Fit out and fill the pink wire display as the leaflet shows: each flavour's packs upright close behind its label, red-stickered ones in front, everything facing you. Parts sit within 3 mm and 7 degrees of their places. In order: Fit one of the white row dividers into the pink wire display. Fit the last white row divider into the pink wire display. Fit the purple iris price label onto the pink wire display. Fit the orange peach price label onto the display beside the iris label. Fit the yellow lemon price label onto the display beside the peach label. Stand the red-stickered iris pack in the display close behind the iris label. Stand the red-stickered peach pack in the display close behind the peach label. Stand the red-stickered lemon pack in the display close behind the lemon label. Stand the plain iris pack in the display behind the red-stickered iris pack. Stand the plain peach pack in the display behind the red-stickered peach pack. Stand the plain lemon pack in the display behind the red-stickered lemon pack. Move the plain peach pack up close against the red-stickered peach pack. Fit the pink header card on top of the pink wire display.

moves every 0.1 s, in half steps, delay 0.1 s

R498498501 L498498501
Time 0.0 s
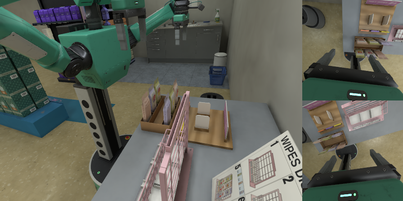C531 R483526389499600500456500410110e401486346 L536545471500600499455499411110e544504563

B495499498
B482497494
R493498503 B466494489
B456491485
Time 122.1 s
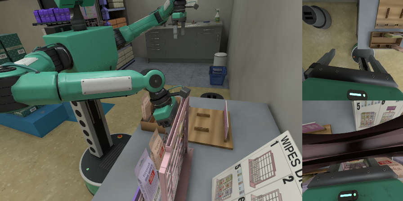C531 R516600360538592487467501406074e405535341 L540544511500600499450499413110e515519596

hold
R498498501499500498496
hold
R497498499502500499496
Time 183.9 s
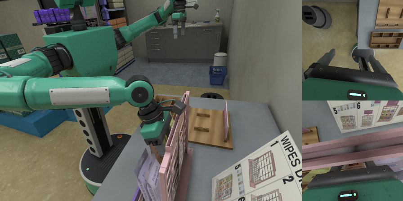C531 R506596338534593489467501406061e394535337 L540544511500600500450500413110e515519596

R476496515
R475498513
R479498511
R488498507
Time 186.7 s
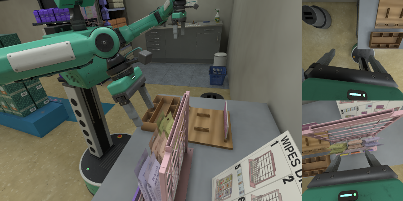C531 R490567347535593488467500406080e378525337 L540544511500600500450500413110e515519596

hold
R486496508
R471490519503500501500
R449480533503500507500
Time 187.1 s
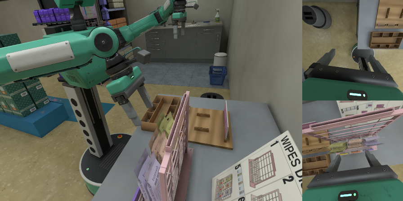C531 R488567348535593488467501406080e377525337 L540544511500600500450500413110e515519596

R429472548506500513507
R417466560507500517500e468486503
R408464564507500521511e469482504
R405462567508500523500e474482505
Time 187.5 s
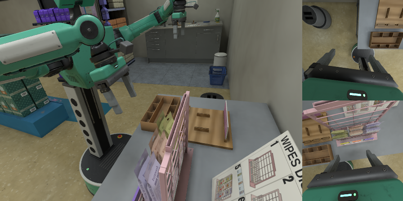C531 R476562356528596492467501406087e370523337 L540544511500600500450500413110e515519596

R405462567509500522511e474486505
R405462567508500523500e478486505
R406462564508500523500e481486506
R413462561509500520500e481484506
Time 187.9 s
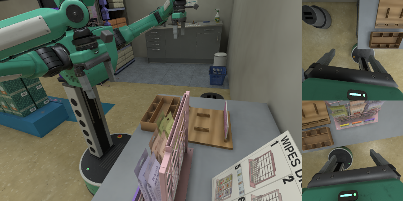C531 R453554372510599497466500406109e364520338 L540544511500600500450500413110e515519596

R420468556507500517500
R439476541505500511500
R463486525
R483492512
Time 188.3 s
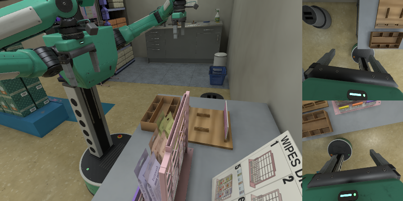C531 R439548382500600501466501406109e359518339 L540544511500600499450500413110e515519596

R493496505
hold
hold
hold
B504494500
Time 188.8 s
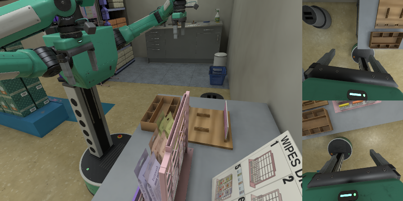C531 R437547382500600501466501406109e358518339 L540544511500600500450500413110e515519596

B510484500
B518472500
B524462500
B529455500
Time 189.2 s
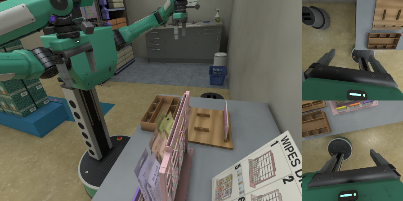C531 R438547374500600500466500406109e359518332 L540544502500600499451499413110e516519589

B532449500
B533447500
B533448500
B531451500
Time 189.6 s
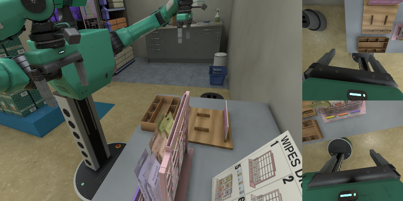C531 R439547347500600501466501406109e360518307 L541544475500600500450500413110e517519564

B528456500
B523464500
B516474500
B509485500
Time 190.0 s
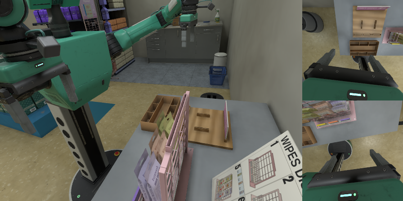C531 R440548325500600502466501406109e361518284 L542544453500600500450500413110e518519542

hold
hold
hold
hold
